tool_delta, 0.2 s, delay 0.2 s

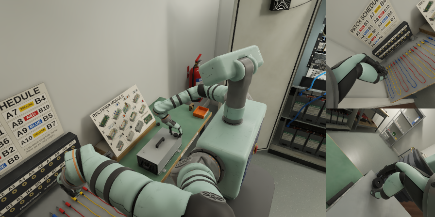R 43 877 979, 0 100 1, 90 0 -44, 35, tips 12 15 104, 20 63 105, 5 63 106. L -273 532 357, 0 100 0, 93 0 -38, 0, tips 13 -35 104, 20 -41 105, 5 -41 105. Base. Camera 995, -2 57 82, 100 4 0

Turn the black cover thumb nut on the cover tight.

R500500500500500500489t501505501i500493501m500493500 L500500500t500496499i499502499m501502500
